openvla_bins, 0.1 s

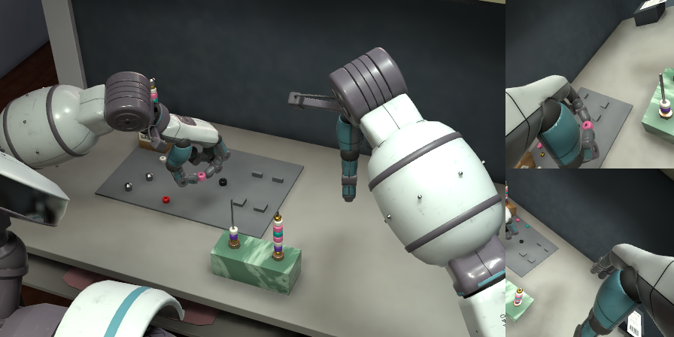R 171 -8 1250, 3 79 61, 26 -60 76, 119, tips 21 -14 152, 30 130 154, 6 130 155. L -104 21 1520, 4 78 62, -82 38 -43, 4, tips 24 -41 133, 27 -75 135, 9 -55 81. Base. Camera 1071, -3 -79 -61

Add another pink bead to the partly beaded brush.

128 128 128 128 128 128 255 128 128 128 128 128 128 128 128 128 135 130 111 128 128 128 1 128 128 128 128 128 128 128 128 128 128 128 128
